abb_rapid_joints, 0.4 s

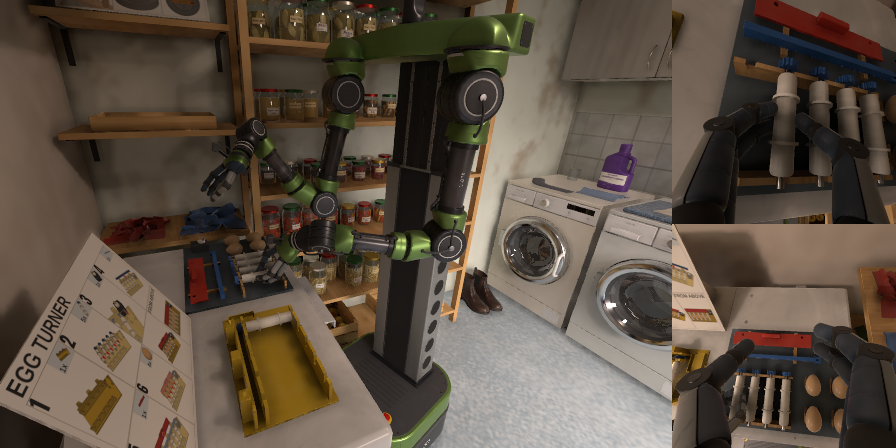R joints 23 5 138 50 -102 90, 530 -301 1108, 69 -12 -71, -17 -99 0, 65, tips 0 -42 145, 12 40 147, -12 40 147. L joints -36 -5 105 48 -50 82, 475 -135 886, 58 -38 -72, -30 -92 24, 18, tips 0 20 145, 12 -15 147, -12 -16 147. Torso joints 644. Base. Camera 879 626 1388, -63 -68 -37, -74 67 2
T_ROB_R: MoveAbsJ [23.4,5.2,138.1,50.1,-102.3,89.6], vmax, fine, tool0;
T_ROB_R: g_MoveTo 64.8;
T_ROB_R: Set_thumb [0.0,-41.7,145.1];
T_ROB_R: Set_index [11.5,40.2,146.5];
T_ROB_R: Set_middle [-11.5,40.2,146.5];
T_ROB_L: MoveAbsJ [-35.7,-4.6,104.5,48.0,-50.2,82.3], vmax, fine, tool0;
T_ROB_L: g_MoveTo 18.2;
T_ROB_L: Set_thumb [0.0,19.8,145.3];
T_ROB_L: Set_index [11.5,-15.1,146.6];
T_ROB_L: Set_middle [-11.5,-15.9,146.9];
Set_torso [643.8];
Set_base [0.0,0.0,0.0];

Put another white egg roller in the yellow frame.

T_ROB_R: g_MoveTo 65.3;
T_ROB_R: Set_thumb [0.0,-42.4,145.5];
T_ROB_R: Set_index [11.5,40.5,146.5];
T_ROB_R: Set_middle [-11.5,40.5,146.5];
T_ROB_L: MoveAbsJ [-35.7,-4.4,107.4,46.2,-52.3,85.1], vmax, fine, tool0;
T_ROB_L: g_MoveTo 1.4;
T_ROB_L: Set_thumb [0.0,2.8,138.3];
T_ROB_L: Set_index [11.5,-4.1,141.6];
T_ROB_L: Set_middle [-11.5,-2.9,141.9];
Set_base [-0.1,0.1,0.0];
